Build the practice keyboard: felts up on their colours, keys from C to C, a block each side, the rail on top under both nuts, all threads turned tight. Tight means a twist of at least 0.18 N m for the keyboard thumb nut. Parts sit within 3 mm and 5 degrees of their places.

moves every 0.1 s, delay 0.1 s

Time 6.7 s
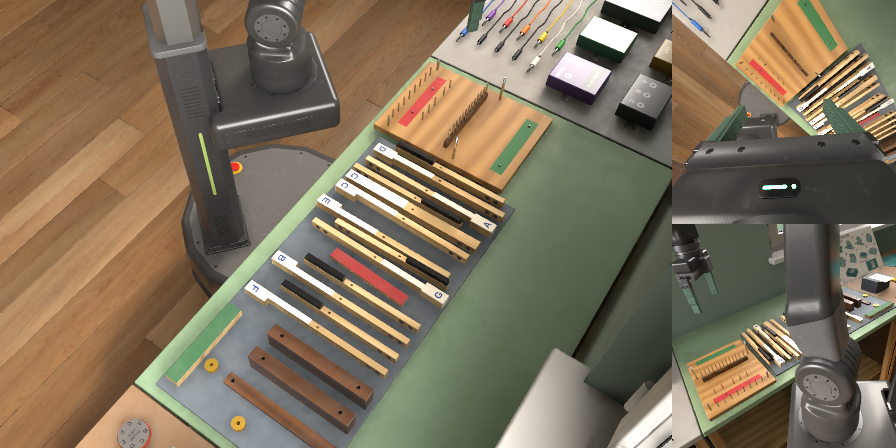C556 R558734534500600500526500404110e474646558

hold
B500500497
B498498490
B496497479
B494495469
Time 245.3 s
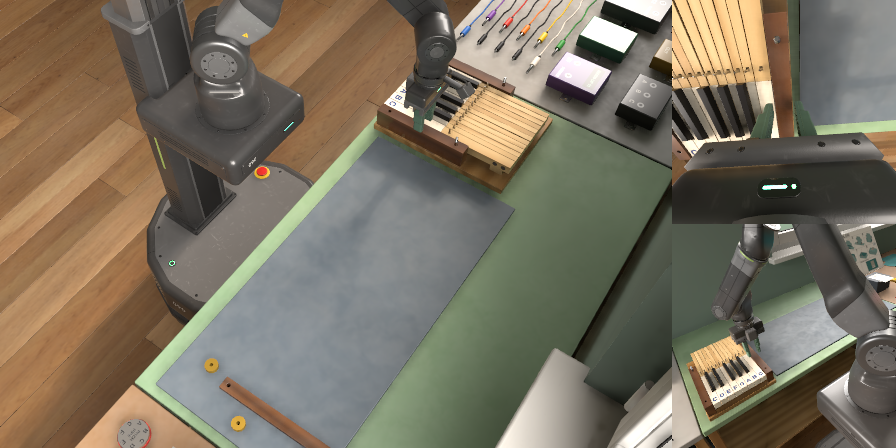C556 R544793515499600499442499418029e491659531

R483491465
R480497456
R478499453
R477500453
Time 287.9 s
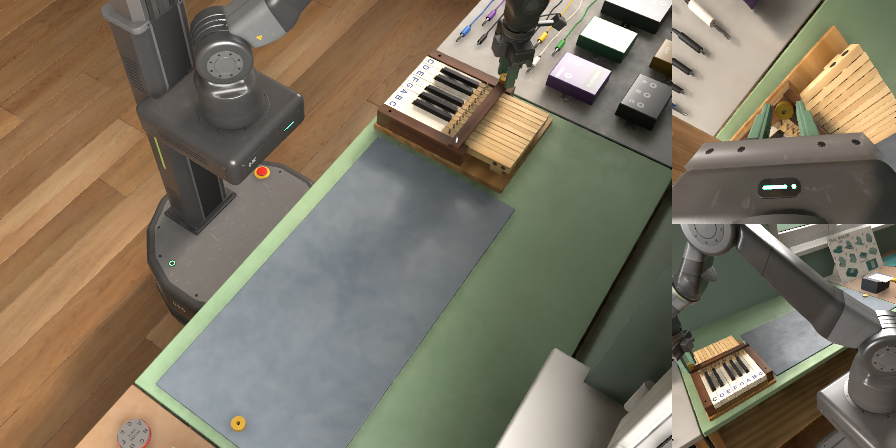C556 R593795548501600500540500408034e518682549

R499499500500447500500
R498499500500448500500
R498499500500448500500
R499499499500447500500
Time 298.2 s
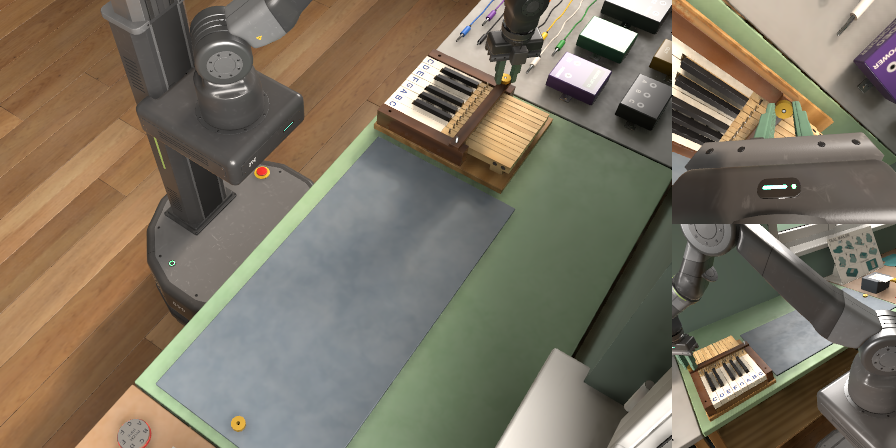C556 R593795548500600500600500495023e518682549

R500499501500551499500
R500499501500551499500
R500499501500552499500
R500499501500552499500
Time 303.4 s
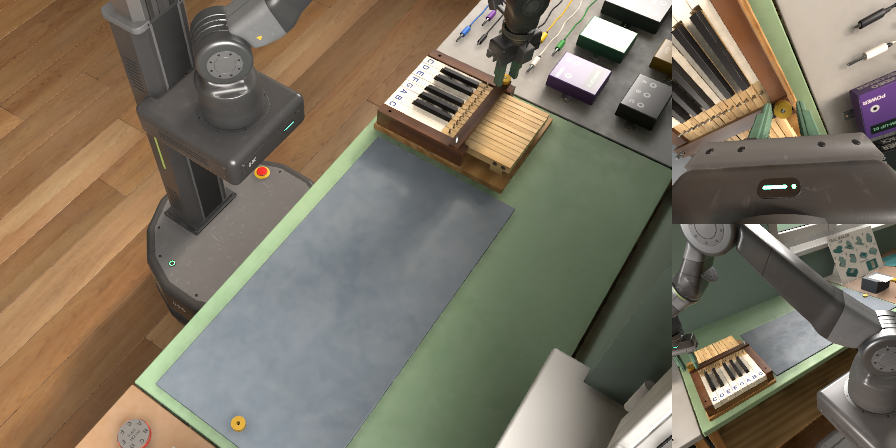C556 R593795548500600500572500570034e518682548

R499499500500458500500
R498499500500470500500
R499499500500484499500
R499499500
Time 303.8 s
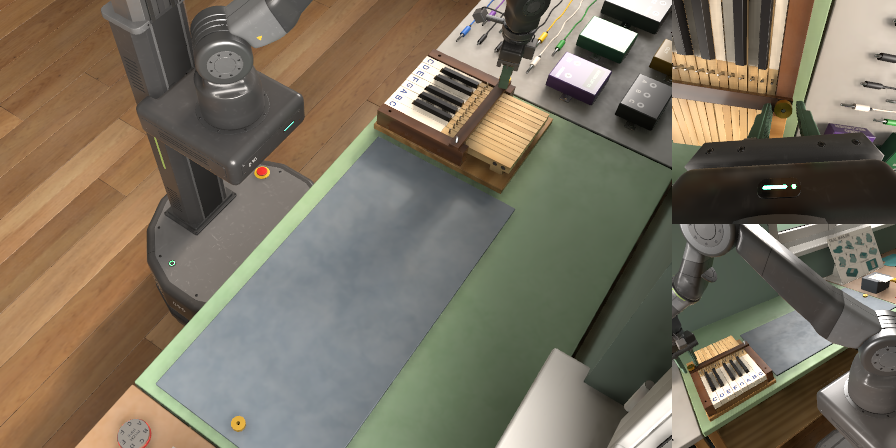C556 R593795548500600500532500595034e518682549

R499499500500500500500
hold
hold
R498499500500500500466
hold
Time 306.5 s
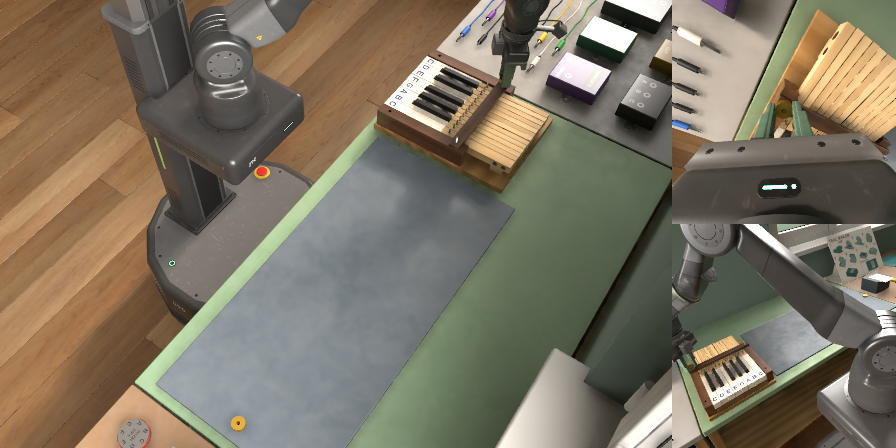C556 R593796548499600500478499402023e518682549

hold
R501499500500502499500
hold
R501499500500502499500
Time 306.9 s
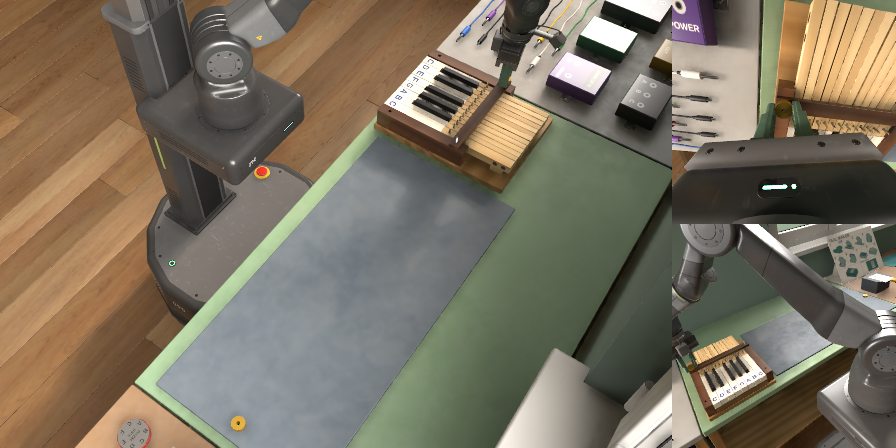C556 R593796548499600500462499408023e518682549

R500499500500510499500
R500499500500520499500
R500499500500524499500
R500499500499524499500
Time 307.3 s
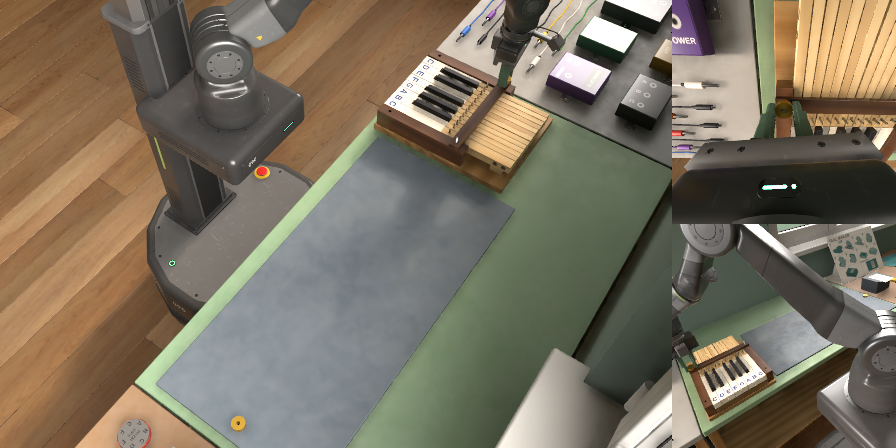C556 R593796548499600500444500417023e518682549

R500499500499524499500
R500499500500525499500
R500499500500525500500
R500499500500524499500
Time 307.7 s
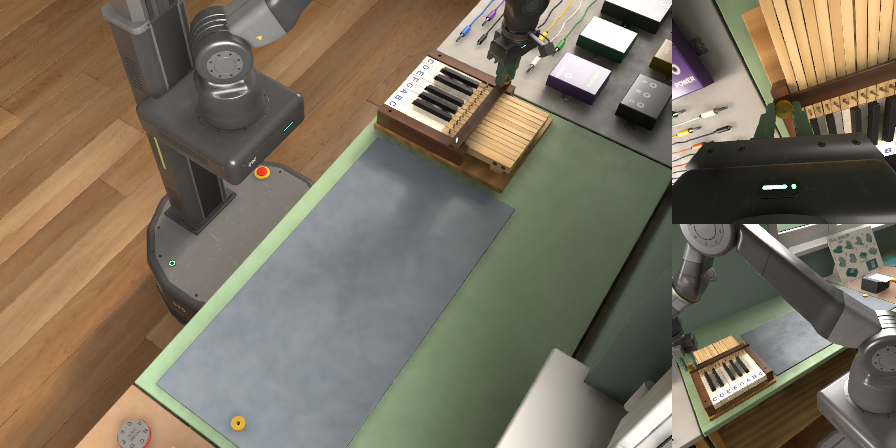C556 R593796548499600499417499444023e518682549

R500499500500524499500
R500499500500525499500
R500499500500525500500
R500499500500524500500
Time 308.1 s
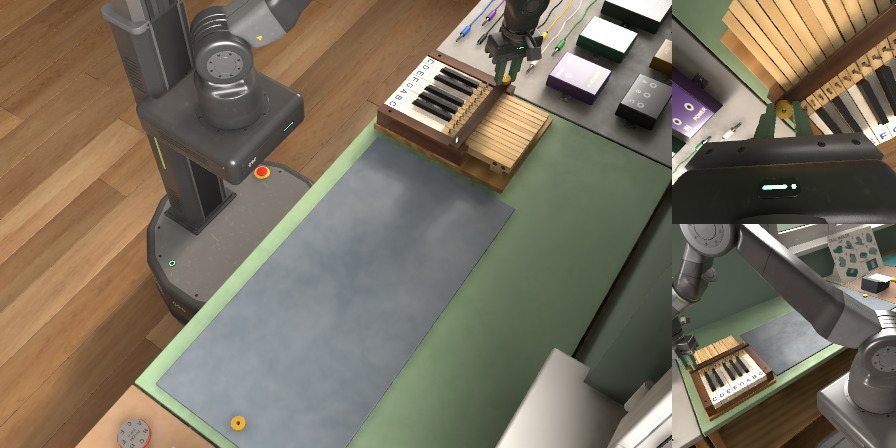C556 R593796548499600499403499478023e518683549

R500499500500524499500
R500499500500523499500
R500499500500515499500
R499499500500499500500
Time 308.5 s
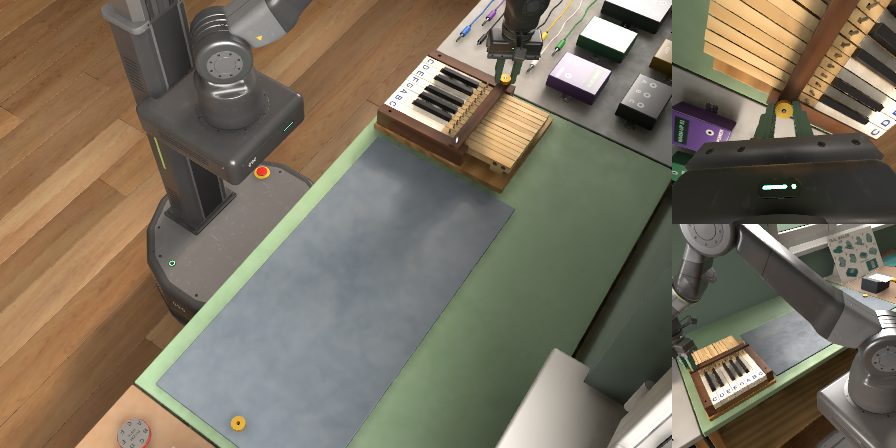C556 R593796548499600499401499511023e518682549

hold
hold
hold
hold
R499499500500507500500
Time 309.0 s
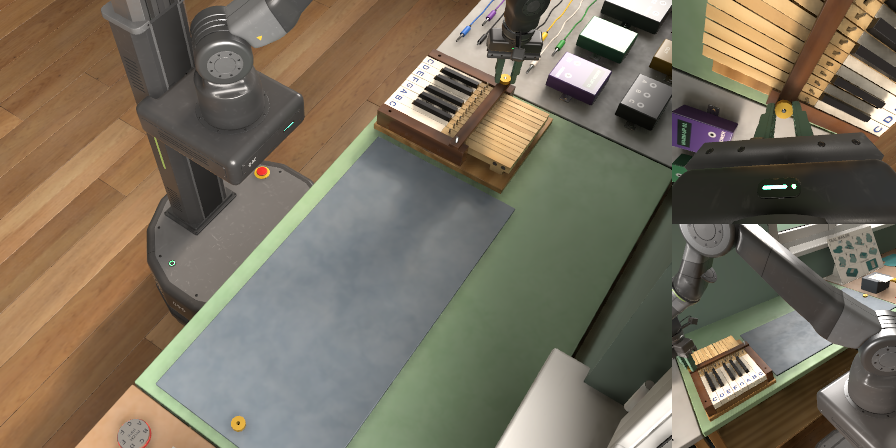C556 R593796548499600499400499508023e518683549

R499499500500515500500
R499499499500519499500
R499499499500518499500
R499499500500511500500
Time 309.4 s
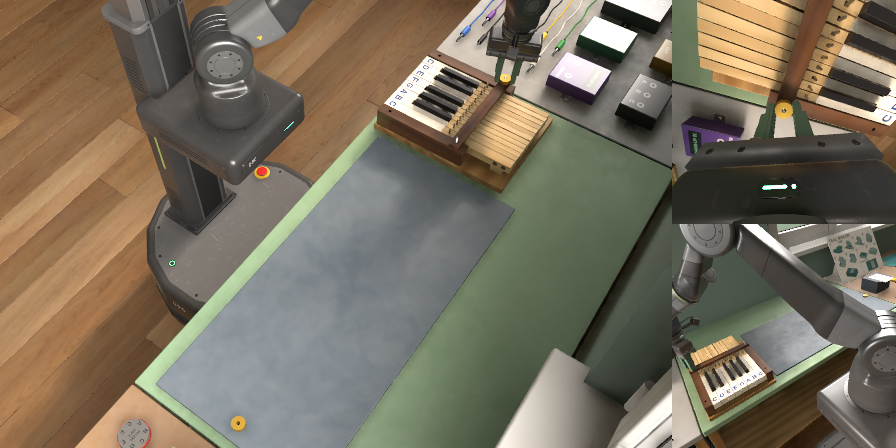C556 R593796548500600500404500528024e518682549

R499499500
hold
R499499500500501500500
hold
R499499500500501500510
hold
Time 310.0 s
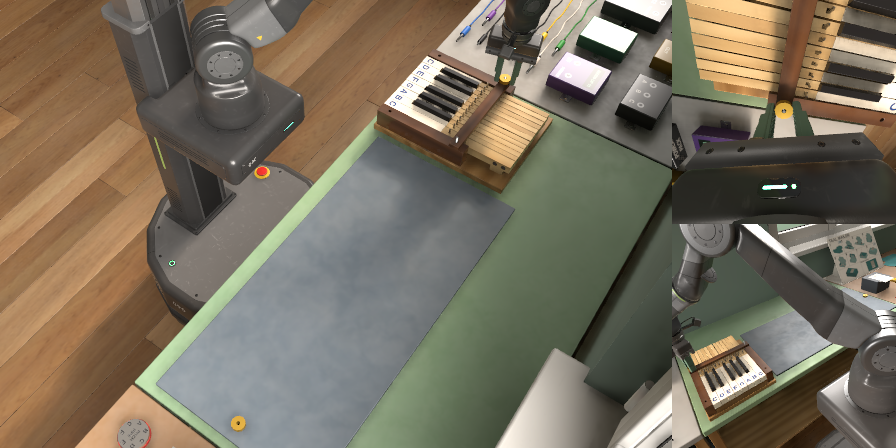C556 R593796548499600499406499534024e518683549

hold
hold
hold
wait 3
R498499499
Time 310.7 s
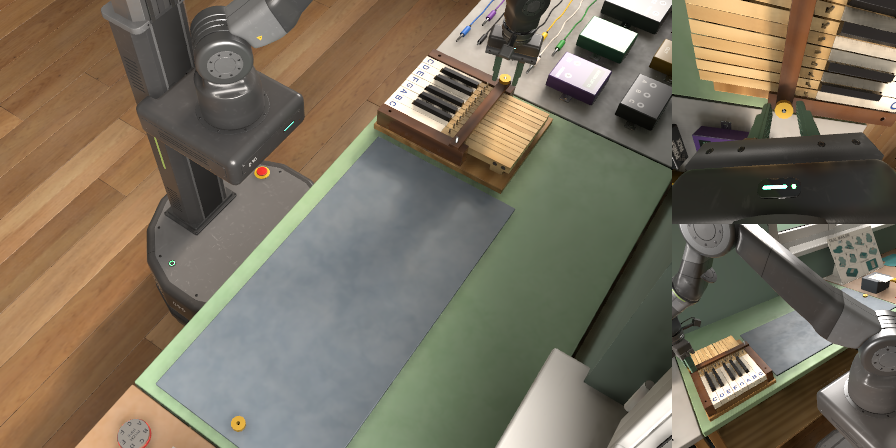C556 R593796548499600499406499535034e518683549

hold
R498499499
hold
hold
R497491497
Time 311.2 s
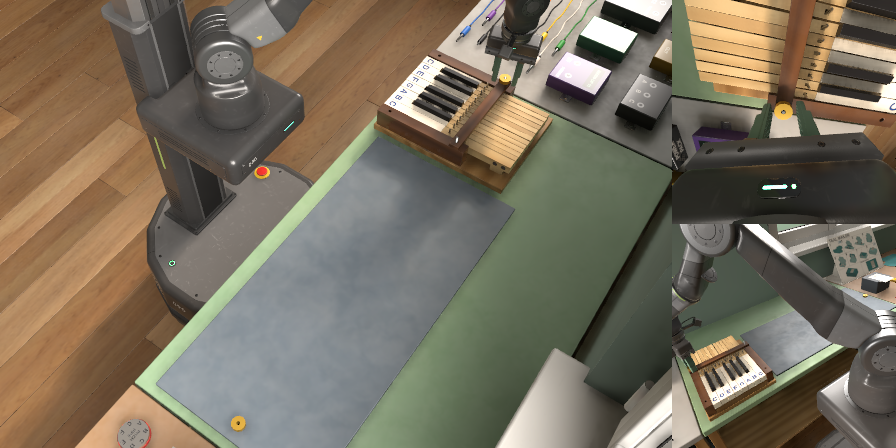C556 R593796548499600499406499535034e518682549

R494483493
R486484483
R479490472
R473495463500499500500
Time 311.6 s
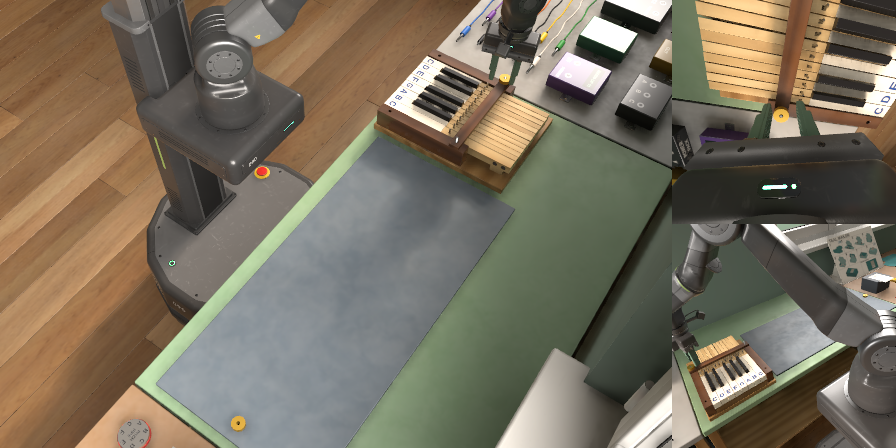C556 R587790540499600499406499535034e513676544

R470498459
R469499458
R468499457500499500500
R468499457
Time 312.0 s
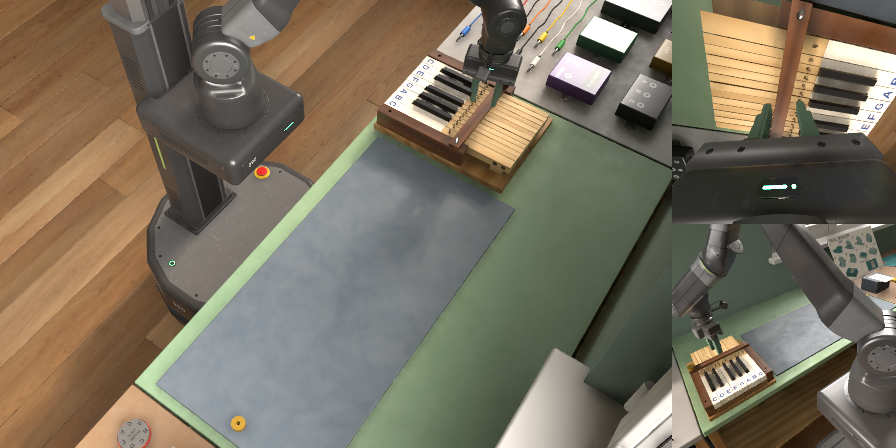C556 R574790521499600500406500533034e506669535

R468499457500499500500
R469499457
R468499457499499500500
R468499458
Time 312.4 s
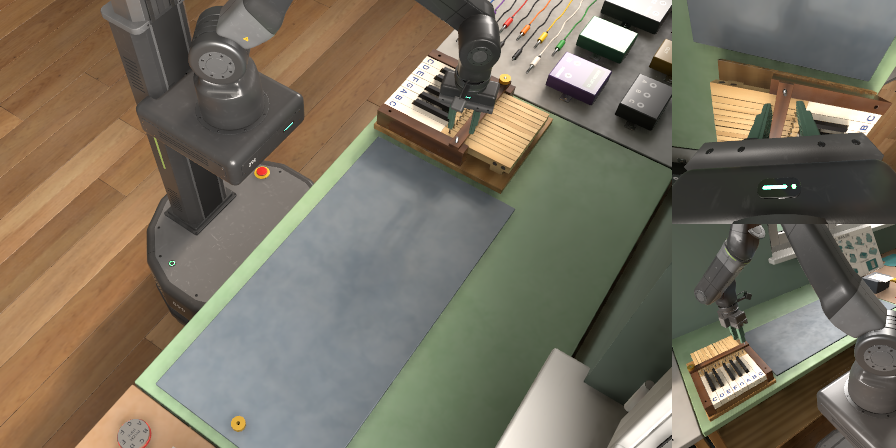C556 R560790502500600500405500532034e500665525

R468499458500499500500
R468500457
R468500457
R469499458499499500500
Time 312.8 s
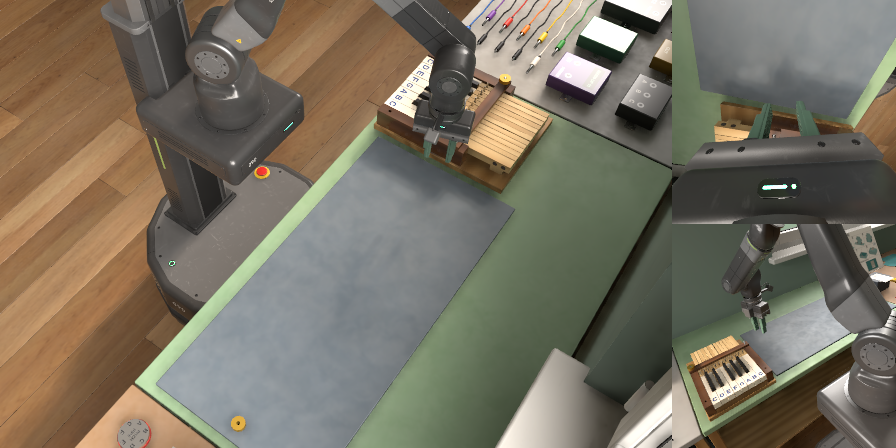C556 R546790483500600500405500531034e494662515

R469499458
R469499457500499500500
R468499457500499500500
R468499458
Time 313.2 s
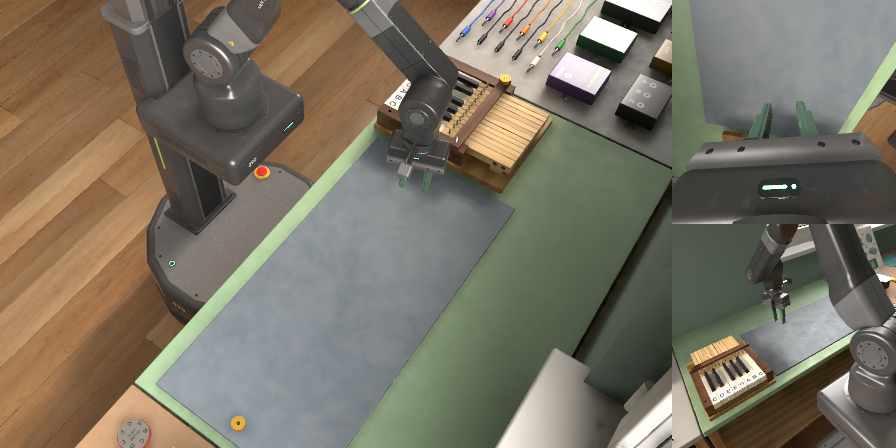C556 R533790464500600501404500529034e488661505

R469499458499499501500
R469499458
R469500458499499500500
R469500458
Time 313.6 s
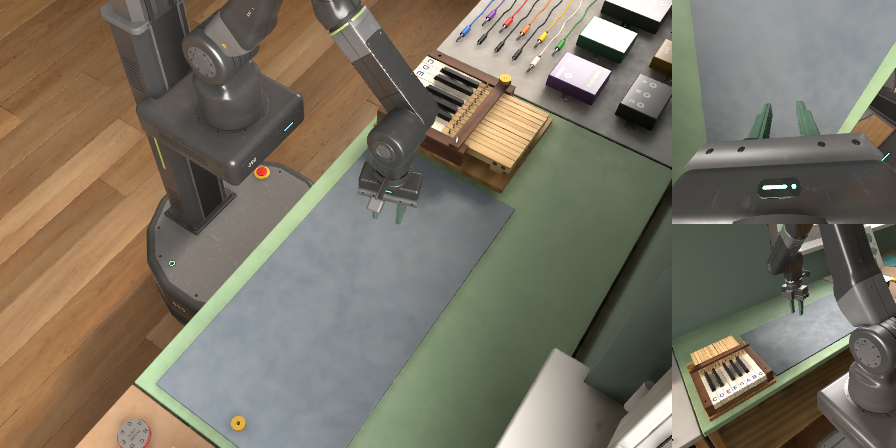C556 R519790445500600500404500528034e483662495

R469499458500499500500
R469499458
R469499458499499500500
R469499458
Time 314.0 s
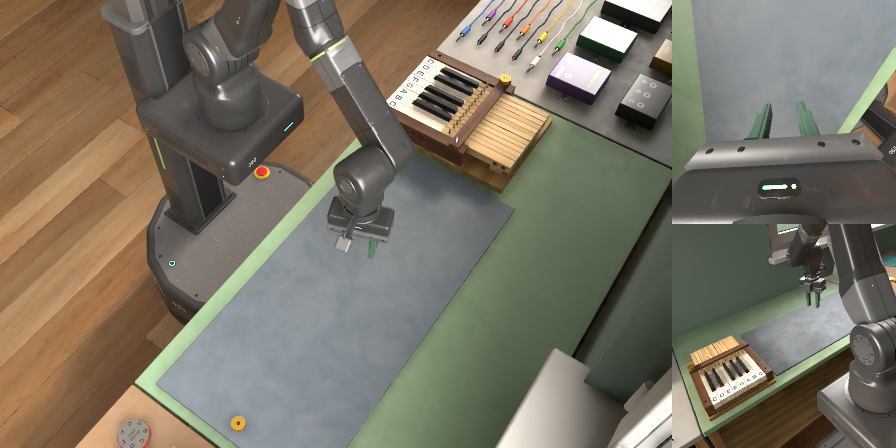C556 R505790426501600500404500526034e478665484

R469499458500499501500
R469500458500499501500
R470500458499499500500
R469499458499499500500
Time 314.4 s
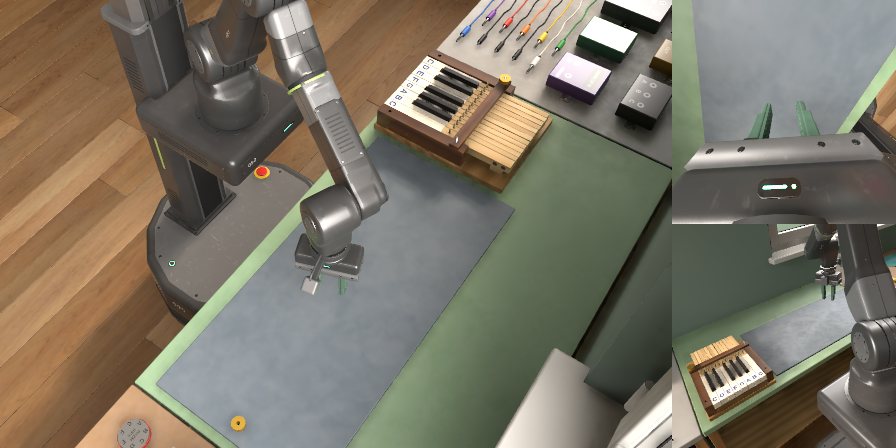C556 R491790406500600500403500525034e472670473

R469499459
R469499459500499500500
R469499458
R470499458499499500500
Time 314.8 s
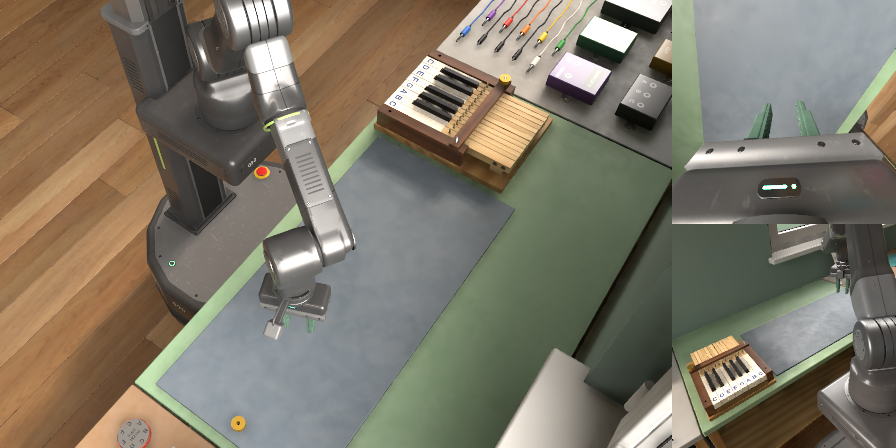C556 R477790387501600501403500524034e466677461

R470499459
R469499459
R470499459
R472500462
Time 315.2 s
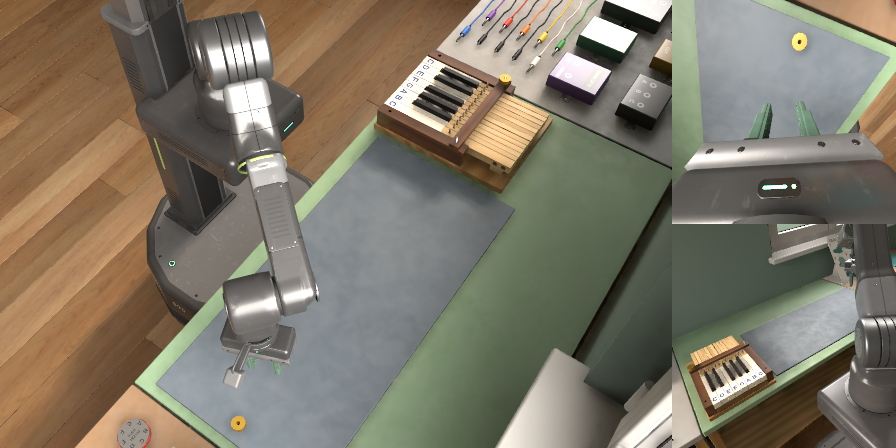C556 R464790368501600501403500523034e460687449

R475501466
R480505474
R486511482
R492518490
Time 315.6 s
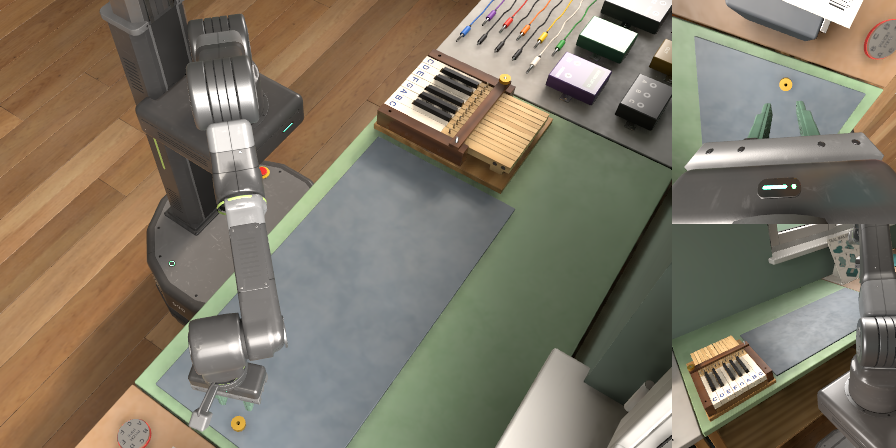C556 R455793356501600501403500523034e455698441

R497522496
R499522500
R500519501
R500511501
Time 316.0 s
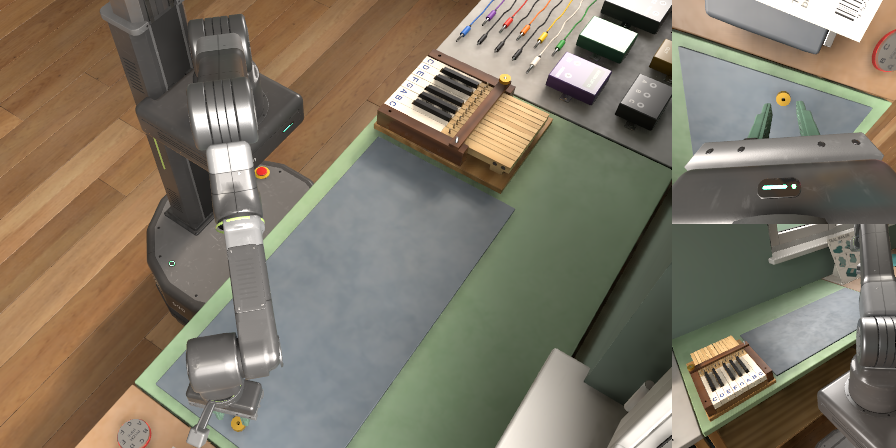C556 R454802354500600500403500523034e455702438

hold
hold
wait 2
R501499502
hold
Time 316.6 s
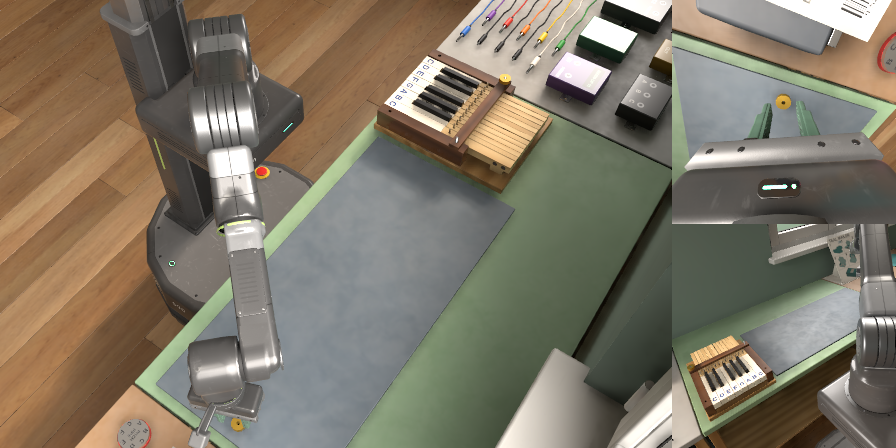C556 R454804354500600500403500523034e455703438

hold
hold
R501506502
R501513503
R501514503
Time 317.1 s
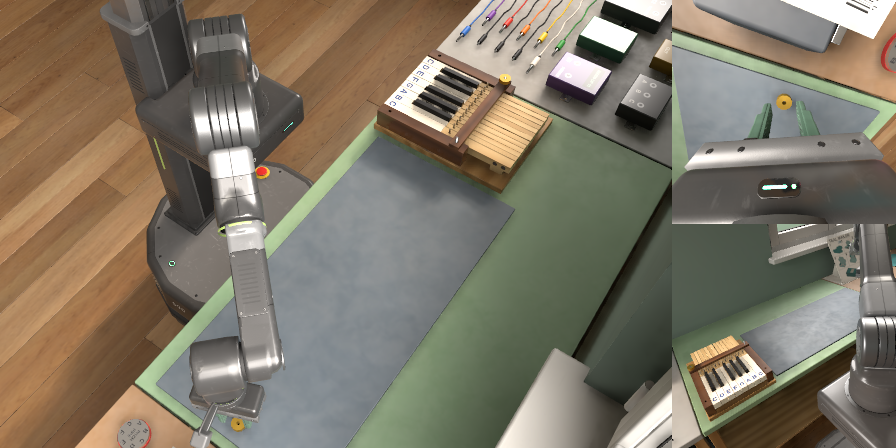C556 R454807355500600500403500523034e456705437

R501511502
R500509501
R500508501
R500504501
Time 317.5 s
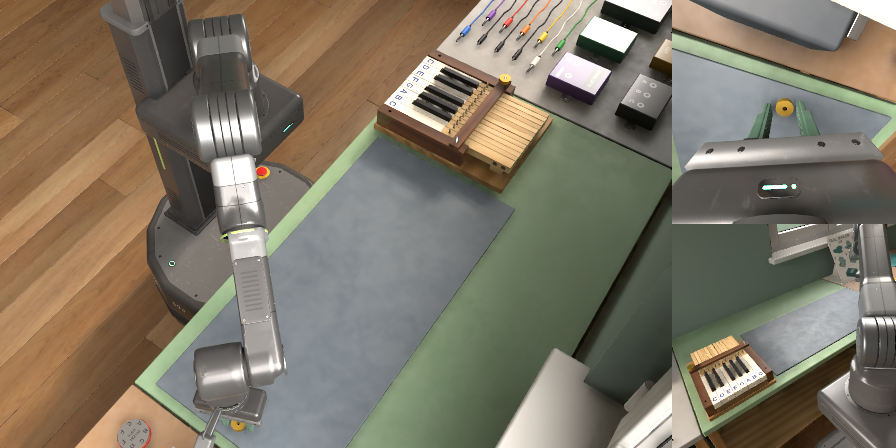C556 R455812355500600500403500523034e456707436

hold
R500499501500499500466
hold
hold
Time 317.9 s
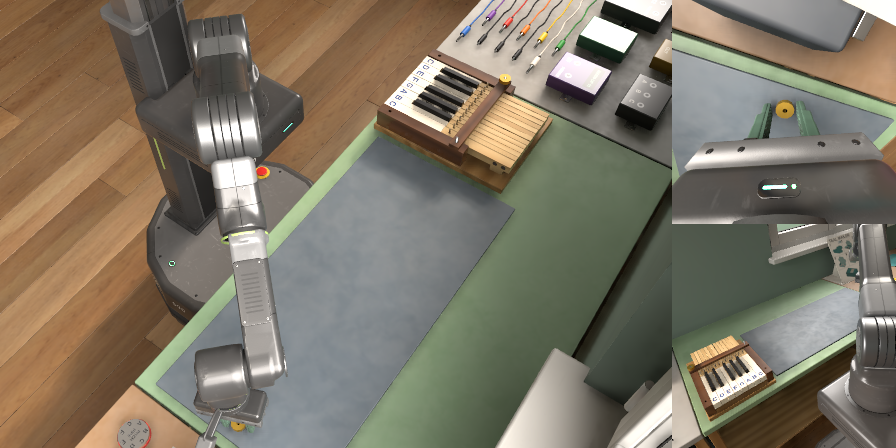C556 R455812355500600500402500522034e456707436

hold
hold
hold
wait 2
R499486501
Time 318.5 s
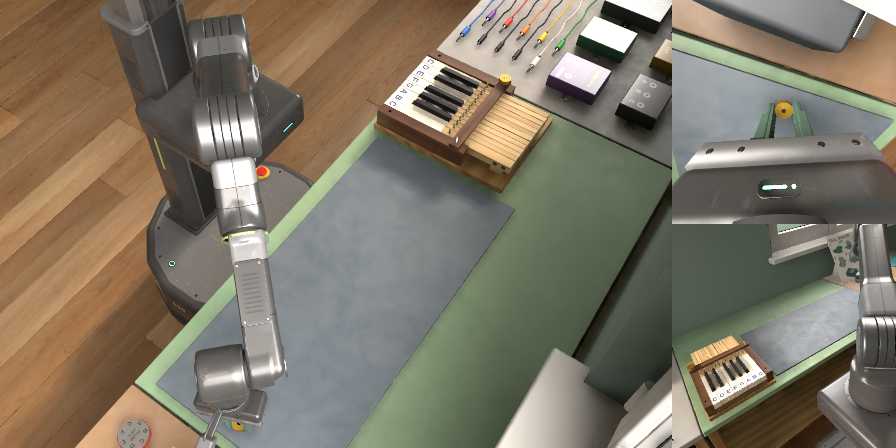C556 R455812355500600500402500522023e456707436

R499473501
R500465502
R501463502
R504464506
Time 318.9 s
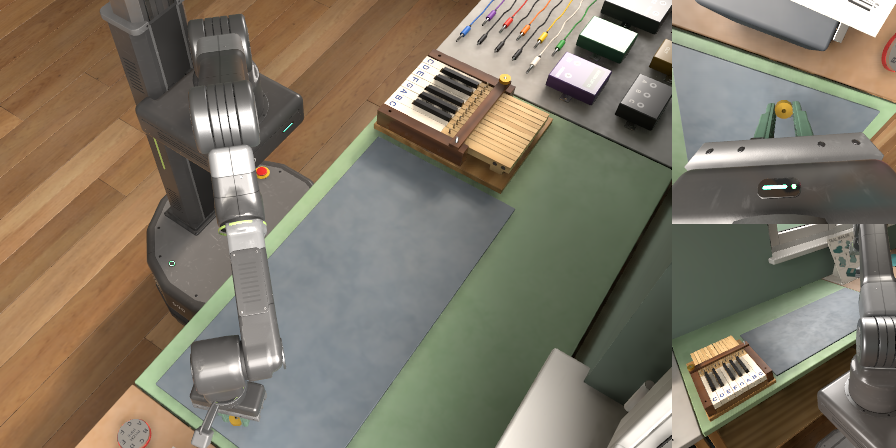C556 R455801355500600500402500522023e456700439

R508467512500499500500
R513477520500493500500
R518487528500485500500
R523494534500477500500
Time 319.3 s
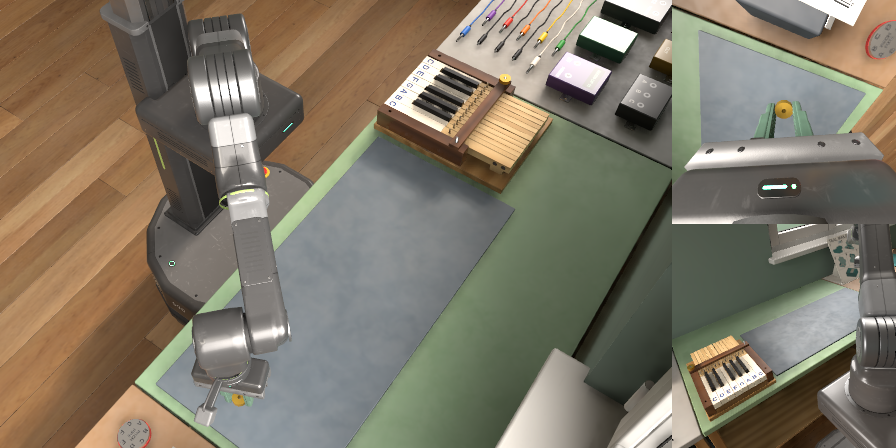C556 R459789361500600500401500514023e458689447

R527497538500470500500
R527499540500468500500
R527499540500468500500
R527499540501467500500
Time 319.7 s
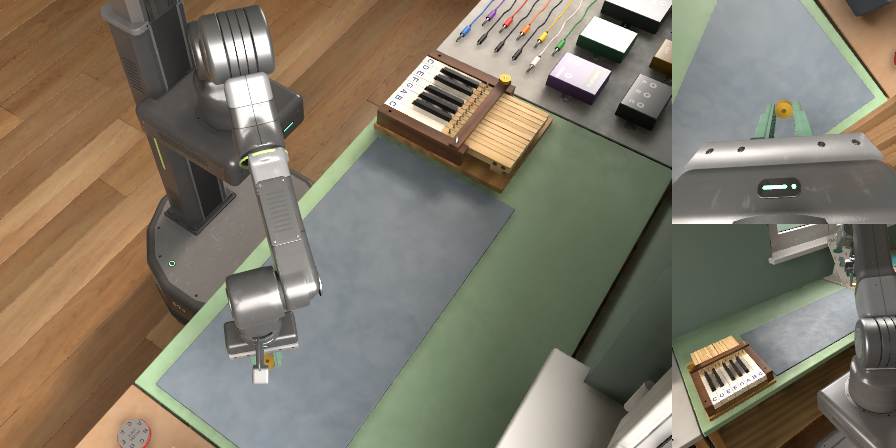C556 R471788378500600500405500469023e464679458

R528499540501467500500
R528499539500467500500
R528498539500468500500
R527498540500468500500
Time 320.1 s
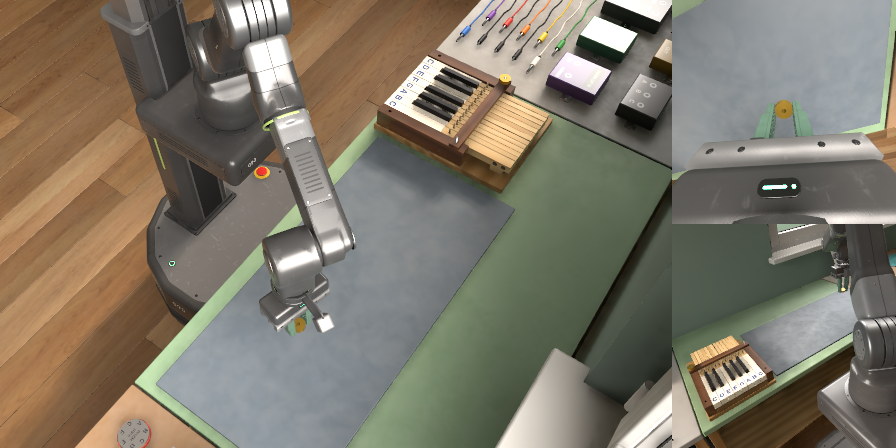C556 R482788393500600500428500431023e468673466

R527499540500467500500
R528499540500467500500
R528499539500468500500
R527499540500468500500
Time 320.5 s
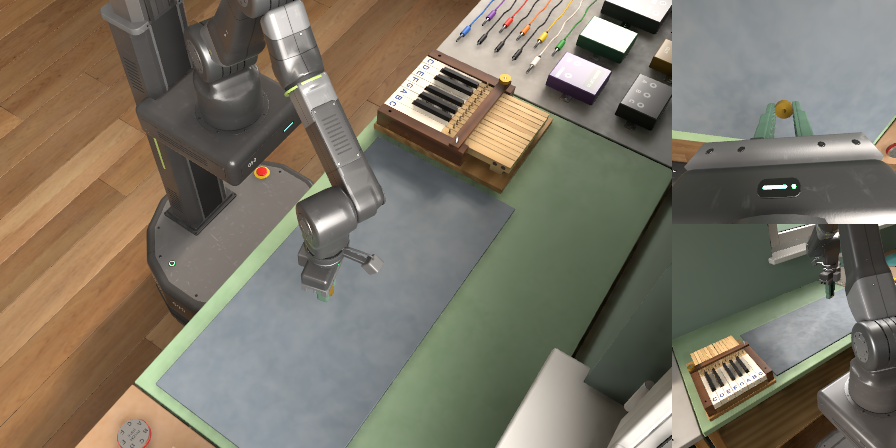C556 R496788413500600500477500403023e475666479

R527499540501467499500
R528499539501467499500
R528499539500468500500
R527499540500468500500
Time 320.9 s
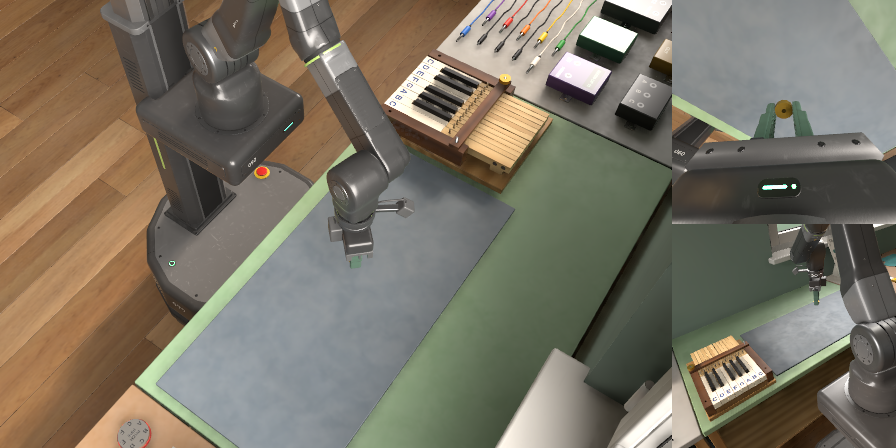C556 R509788430500600500528500404023e479663489

R527499540500468500500
R527499539500467500500
R527499539501467499500
R527499539501468499500
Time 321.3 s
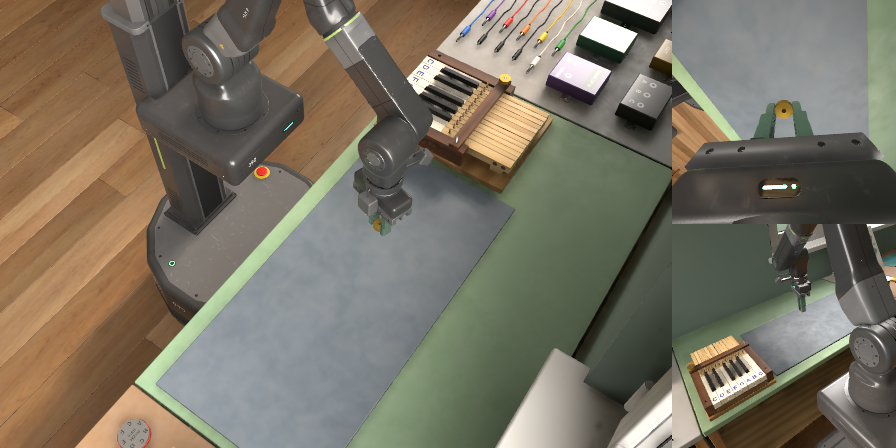C556 R521788447499600500571500430023e484661499

R527499539500468500500
R528499539500468500500
R527499539501468499500
R527499539501467499500
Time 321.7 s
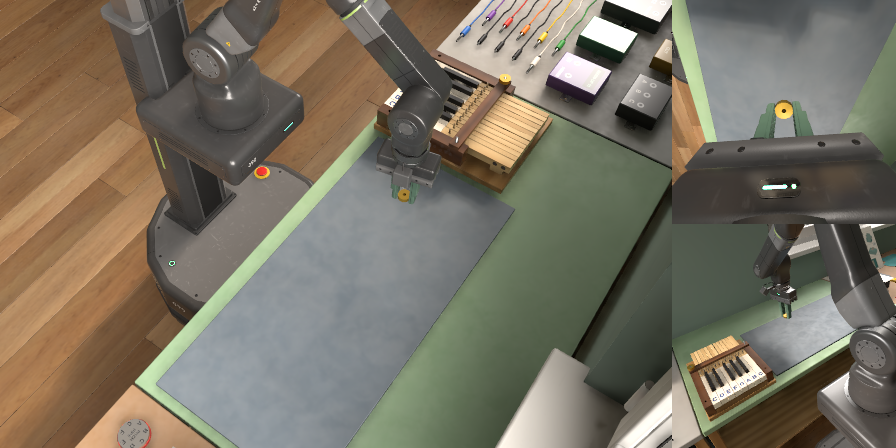C556 R532788463499600500594501467023e487661506

R527499539500467499500
R527500539500468500500
R527499539501469500500
R527499540501476499500
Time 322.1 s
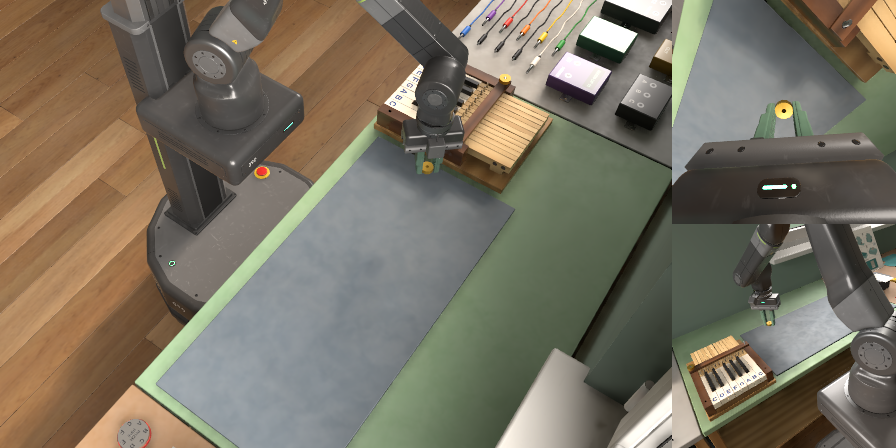C556 R546788482499600500597501523023e494662516

R527499540500485499500
R524500535500493500500
R520501529501498500500
R515503521
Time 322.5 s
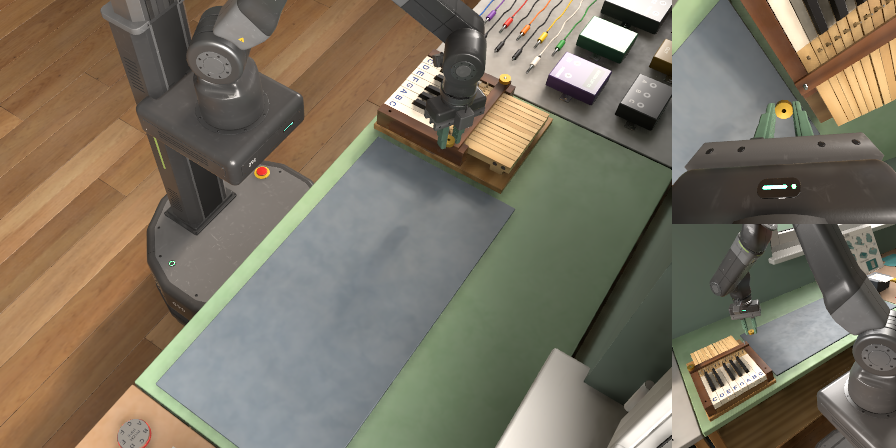C556 R558788499500600500590500543023e499664524

R509505515
R504504507
hold
hold
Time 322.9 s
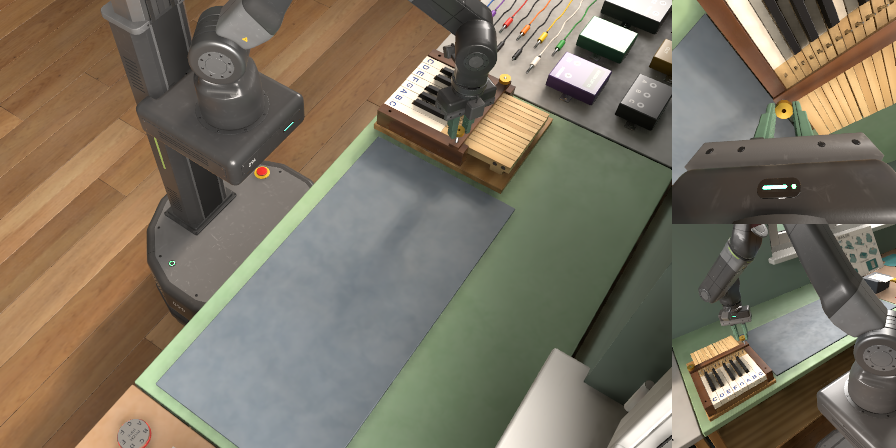C556 R562790504500600500590500543023e501666526

hold
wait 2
R498499500
R498499499
R498499499
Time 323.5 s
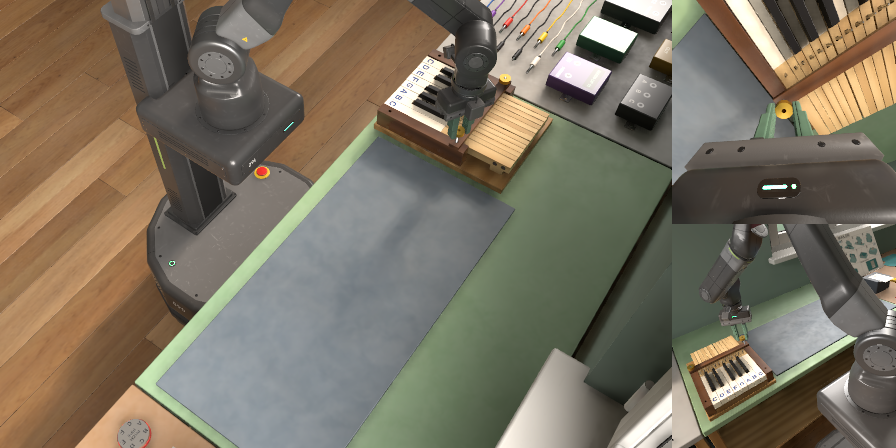C556 R562790504500600500591500542023e501665526

hold
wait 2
R499501500
R498503500
R498504500
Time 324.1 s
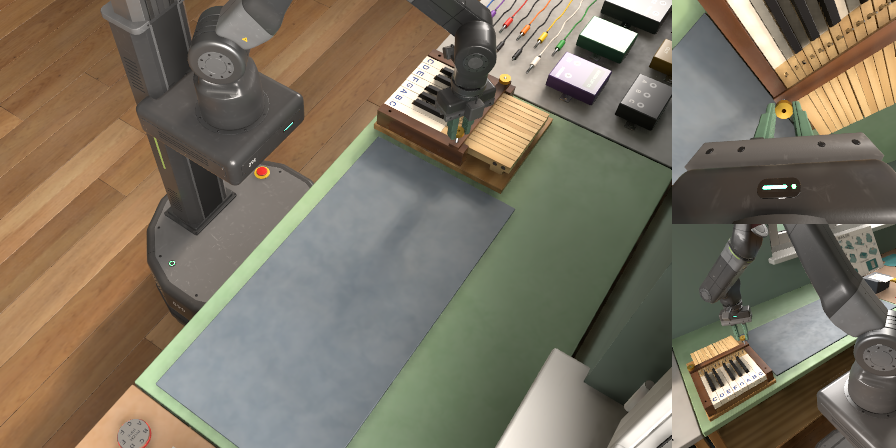C556 R562791504500600501591500542023e501666526

R499503500
R499502499
hold
hold
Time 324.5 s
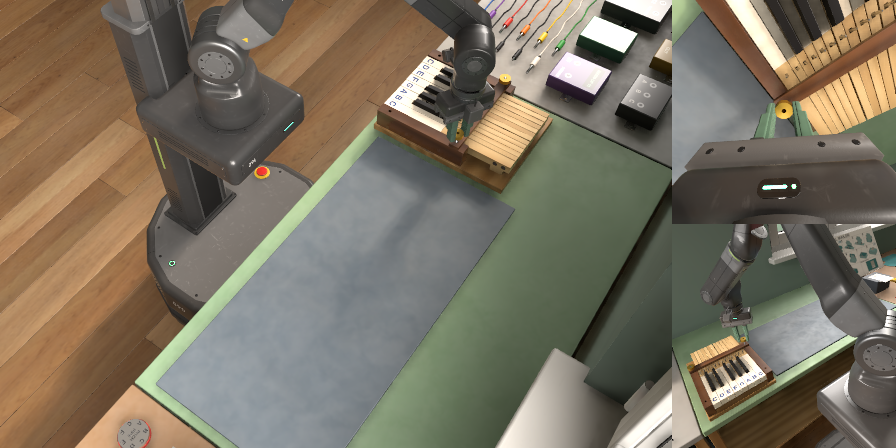C556 R562792503500600501591500542023e502666525

R500499500
R500499501
hold
R498499501
